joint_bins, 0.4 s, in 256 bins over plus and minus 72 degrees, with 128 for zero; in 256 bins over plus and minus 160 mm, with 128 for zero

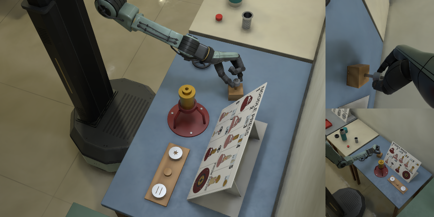R joints 2 7 70 36 -29 -103, 683 26 98, 62 -33 -71, 48 88 1, 11, tips 20 34 149, 20 77 151, 8 52 89, -13 48 79. Torso joints 827. Base. Camera 903 -930 1388, -29 47 -84, 91 41 -8

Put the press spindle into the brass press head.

128 128 130 127 127 130 0 128 135 126 129 123 127 128 128 124 128 128 125 128 128 128 128
